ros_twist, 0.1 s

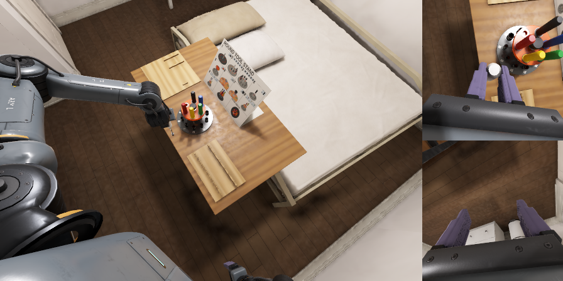R 63 -174 171, -20 15 -97, -60 -80 0, 80. L 394 444 277, 29 37 -88, 79 -61 0, 23. Base. Camera 204 34 1014, 29 22 -93, 61 -79 0

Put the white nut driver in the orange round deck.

right_twist: {linear: {x: 0.000, y: 0.000, z: 0.000}, angular: {x: 0.00, y: 0.00, z: 0.00}}
right_gripper: {position: 0.080}
left_twist: {linear: {x: 0.122, y: 0.072, z: 0.034}, angular: {x: 0.34, y: -0.29, z: -0.57}}
left_gripper: {position: 0.000}
cmd_vel: {linear: {x: 0.000, y: 0.000}, angular: {z: 0.00}}
